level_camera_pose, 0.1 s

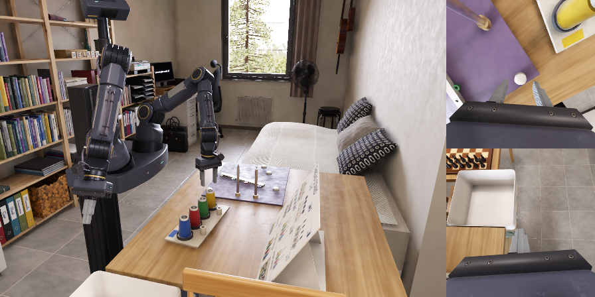R -419 511 855, -9 85 -52, -98 0 17, 0. L -65 591 1321, 0 100 0, -83 0 -56, 52. Base. Camera 1465, 0 31 95, 100 0 0
R395628464491585448402500517000 L484648580500600500417500444052 B500500500

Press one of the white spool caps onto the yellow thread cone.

R395628464491585447402500517000
